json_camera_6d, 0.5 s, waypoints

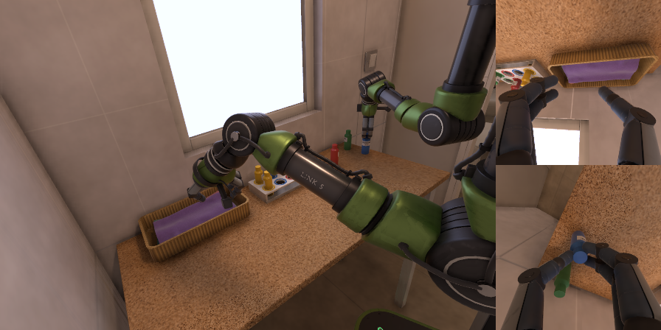R 519 -136 1041, 14 88 45, -38 46 -80, 11, tips 0 -14 144, 12 14 146, -12 13 146. L -77 72 600, -6 49 87, -95 25 -20, 60, tips 0 39 146, 12 -38 147, -12 -38 147. Base. Camera 517, -13 -88 -45
{"right": {"position": [0.519, -0.136, 1.041], "rotation": [0.914, 0.061, -0.402, -0.382, 0.463, -0.799], "gripper": 0.011, "thumb": [0.000, -0.014, 0.144], "index": [0.012, 0.014, 0.146], "middle": [-0.012, 0.013, 0.146]}, "left": {"position": [-0.077, 0.072, 0.600], "rotation": [0.315, 0.836, -0.449, -0.947, 0.248, -0.204], "gripper": 0.060, "thumb": [0.000, 0.039, 0.146], "index": [0.012, -0.038, 0.147], "middle": [-0.012, -0.038, 0.147]}, "base": [0.000, 0.000, 0.000]}

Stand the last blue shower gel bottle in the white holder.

{"right": {"position": [0.505, -0.164, 1.006], "rotation": [0.921, 0.057, -0.386, -0.370, 0.439, -0.819], "gripper": 0.000, "thumb": [0.000, -0.005, 0.141], "index": [0.012, 0.006, 0.143], "middle": [-0.012, 0.005, 0.143]}, "left": {"position": [-0.077, 0.072, 0.600], "rotation": [0.315, 0.836, -0.449, -0.947, 0.248, -0.204], "gripper": 0.060, "thumb": [0.000, 0.039, 0.146], "index": [0.012, -0.038, 0.147], "middle": [-0.012, -0.038, 0.147]}, "base": [0.000, 0.000, 0.000]}
